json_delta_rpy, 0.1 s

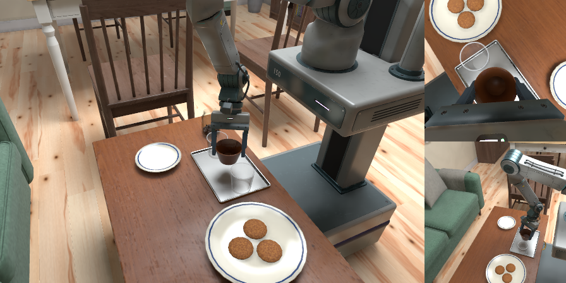R 346 -17 81, 19 35 -92, 87 -50 -1, 77. Camera 690 623 683, -33 -72 -61, -91 41 1

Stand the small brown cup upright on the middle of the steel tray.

{"arm": {"position": {"x": 0.0, "y": 0.0, "z": -2.3}, "grip": 0.61}}
